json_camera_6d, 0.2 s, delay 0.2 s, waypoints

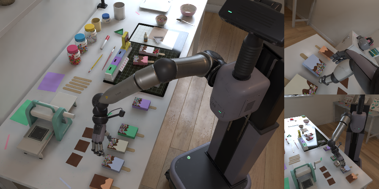R -152 221 1167, 22 70 68, -36 70 -61, 63, tips 11 1 105, 18 76 106, 3 76 105, -11 77 102. Base. Camera 1122, -1 -66 -75
{"arm": {"position": [-0.152, 0.221, 1.167], "rotation": [0.908, 0.111, -0.405, -0.360, 0.703, -0.613], "gripper": 0.063, "thumb": [0.011, 0.001, 0.105], "index": [0.018, 0.076, 0.106], "middle": [0.003, 0.076, 0.105], "ring": [-0.011, 0.077, 0.102]}, "base": [0.000, 0.000, 0.000]}

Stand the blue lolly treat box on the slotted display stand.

{"arm": {"position": [-0.154, 0.249, 1.162], "rotation": [0.899, 0.093, -0.429, -0.366, 0.698, -0.616], "gripper": 0.062, "thumb": [0.011, 0.001, 0.105], "index": [0.018, 0.076, 0.106], "middle": [0.003, 0.077, 0.105], "ring": [-0.011, 0.077, 0.102]}, "base": [0.000, 0.000, 0.001]}
